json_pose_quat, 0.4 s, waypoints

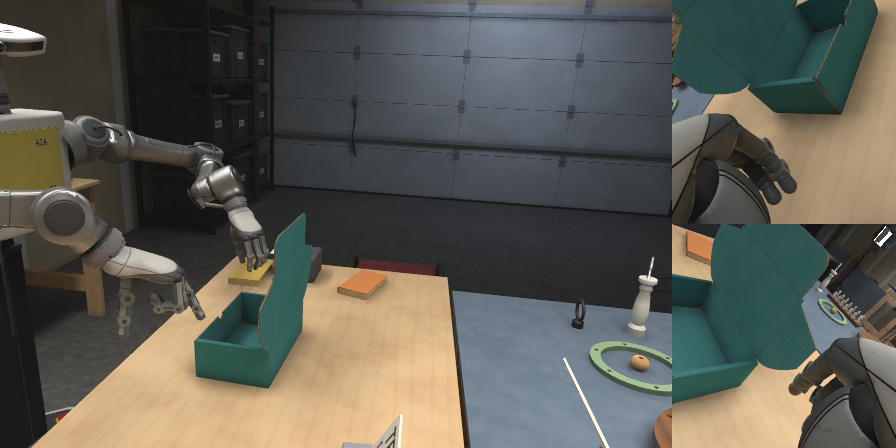R 680 -294 200, 6 5 -100, 77 63 8, 73, tips 9 -10 133, 16 112 134, 7 47 80, -11 44 72. L 577 241 96, 3 9 -100, -83 56 3, 39, tips 14 -23 134, 25 -79 135, 7 -78 135, -11 -79 131. Base. Camera 1142 -935 601, -25 92 -29, 96 27 4
{"right": {"position": [0.680, -0.294, 0.200], "rotation": [0.017, 0.429, 0.902, 0.034], "gripper": 0.073, "thumb": [0.009, -0.010, 0.133], "index": [0.016, 0.112, 0.134], "middle": [0.007, 0.047, 0.080], "ring": [-0.011, 0.044, 0.072]}, "left": {"position": [0.577, 0.241, 0.096], "rotation": [0.035, -0.469, 0.882, 0.034], "gripper": 0.039, "thumb": [0.014, -0.023, 0.134], "index": [0.025, -0.079, 0.135], "middle": [0.007, -0.078, 0.135], "ring": [-0.011, -0.079, 0.131]}, "base": [0.000, 0.000, 0.000]}

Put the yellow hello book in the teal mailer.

{"right": {"thumb": [0.009, -0.009, 0.133], "index": [0.016, 0.111, 0.134]}, "left": {"position": [0.545, 0.305, 0.060], "rotation": [0.052, -0.667, 0.742, 0.051], "thumb": [0.015, -0.024, 0.134]}}
